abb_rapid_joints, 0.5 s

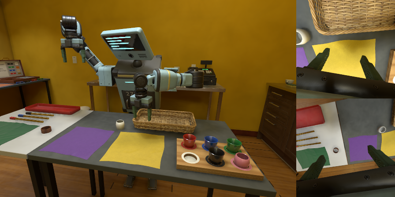R joints 28 137 33 97 142 -104 29, 374 -339 406, 0 0 -100, 0 100 0, 110. L joints 130 26 -92 100 -78 94 -127, 482 94 112, -7 4 -100, 36 93 1, 80. Torso joints 351. Base. Camera 1232 221 435, -95 -12 -27, -13 99 1
T_ROB_R: MoveAbsJ [28.5,137.3,32.8,96.7,142.2,-104.0,29.2], vmax, fine, tool0;
T_ROB_R: g_MoveTo 110.0;
T_ROB_L: MoveAbsJ [130.3,26.2,-92.1,99.7,-78.0,94.0,-127.3], vmax, fine, tool0;
T_ROB_L: g_MoveTo 80.3;
Set_torso [351.4];
Set_base [0.0,0.0,0.0];

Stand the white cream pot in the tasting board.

T_ROB_R: MoveAbsJ [28.5,137.3,32.8,96.5,142.3,-104.1,29.2], vmax, fine, tool0;
T_ROB_L: MoveAbsJ [129.6,11.0,-91.6,99.5,-80.9,89.8,-127.8], vmax, fine, tool0;
Set_torso [350.5];
